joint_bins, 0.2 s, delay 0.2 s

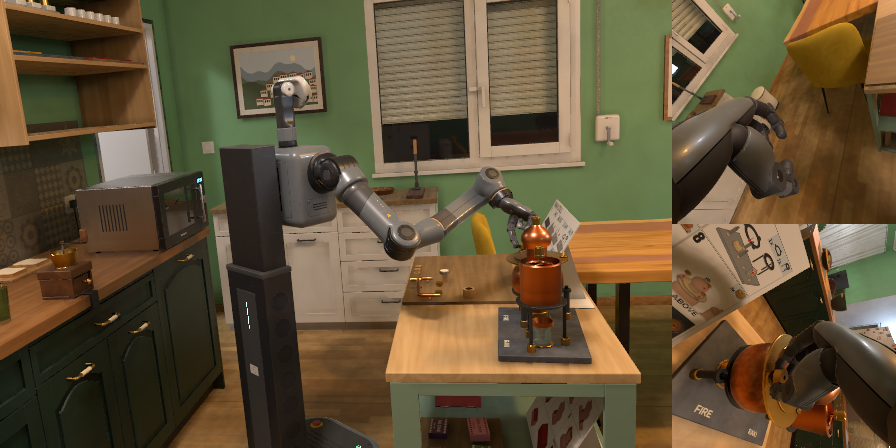R joints 0 46 15 101 -2 -105 33, 383 -647 1007, -47 -25 -85, 47 -88 0, 20, tips 17 29 123, 25 65 125, 6 65 125, -13 41 57. L joints 10 37 10 126 39 -97 13, 522 352 1056, 0 0 -100, -100 9 0, 17, tips 17 -23 108, 26 -69 109, 6 -44 75, -13 -40 67. Torso joints 700. Base. Camera -1166 -1653 1464, 63 75 -20, 75 -65 -8

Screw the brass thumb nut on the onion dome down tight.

93 127 152 154 167 176 76 67 128 128 128 128 128 128 128 128 128 128 128 128 128 128 128 128 128 128 128 45 128 128 128 128 128 128 128 128 128 128 128 128 128 128 128 128
